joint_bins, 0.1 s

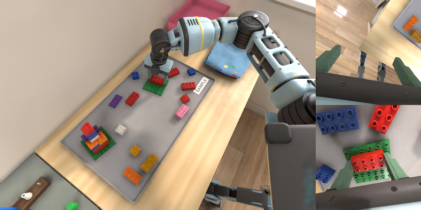R joints 129 70 -105 93 -89 80 -57, 511 -469 812, 1 0 -100, -98 18 -1, 62. L joints 143 36 -83 114 -66 100 -99, 415 133 1024, 0 0 -100, 0 -100 0, 110. Torso joints 329. Base. Camera 415 27 1431, 9 -50 -86, -97 -24 4

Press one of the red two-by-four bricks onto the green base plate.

128 128 128 128 128 128 128 172 128 128 128 128 128 128 128 255 128 128 128 128
